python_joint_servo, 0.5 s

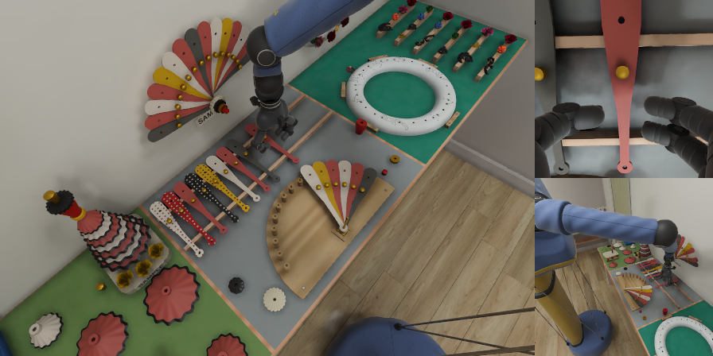R joints 79 29 -118 75 -55 -2 -128, 826 -244 798, 0 -1 -100, -7 -100 1, 40, tips 0 -32 159, 15 30 160, -15 30 160. Torso joints 915. Base. Camera 377 166 1590, 40 -32 -86, -72 -69 -8
arm.servo_j([1.377, 0.508, -2.064, 1.310, -0.964, -0.033, -2.231])
arm.gripper.move(0.040)
arm.move_thumb(0.000, -0.032, 0.159)
arm.move_index(0.015, 0.030, 0.160)
arm.move_middle(-0.015, 0.030, 0.160)
torso.move(0.915)
base.move(0.000, 0.000, 0.000)

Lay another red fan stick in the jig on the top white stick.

arm.servo_j([1.367, 0.498, -2.066, 1.285, -0.951, -0.031, -2.245])
arm.gripper.move(0.031)
arm.move_thumb(0.000, -0.025, 0.159)
arm.move_index(0.015, 0.026, 0.160)
arm.move_middle(-0.015, 0.026, 0.160)
